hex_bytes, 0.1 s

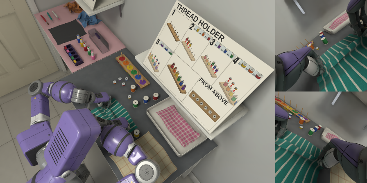R -88 1031 459, 4 100 3, 86 -5 52, 0, tips 15 42 123, 20 55 125, 4 54 124, -13 52 121. L -187 1055 609, 5 100 3, -86 6 -52, 0, tips 16 -43 123, 21 -56 125, 4 -54 124, -13 -52 121. Base. Camera 1081, 0 83 56, 100 0 0

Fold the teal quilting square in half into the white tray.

800800800800800800FFF8008008008008008008008008008008008007FD8067FA7ED805800FFF800800800800800800800800800800800800800800800
